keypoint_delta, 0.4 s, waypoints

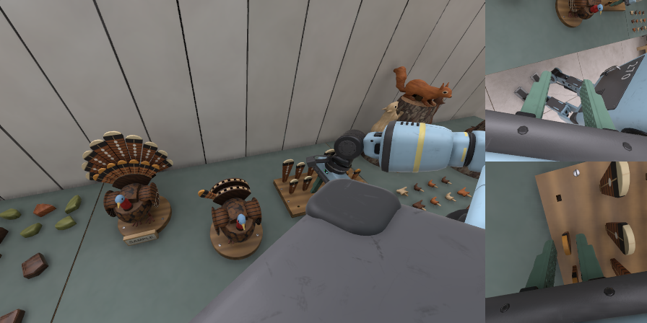R 256 506 403, -20 98 -5, -27 0 96, 26. L -355 170 -60, 54 71 45, 84 -48 -24, 37. Base. Head -40 42. Camera 580, 0 66 75, 100 0 0

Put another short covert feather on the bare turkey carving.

R500500500493500525507500475 L500500500 B500500500
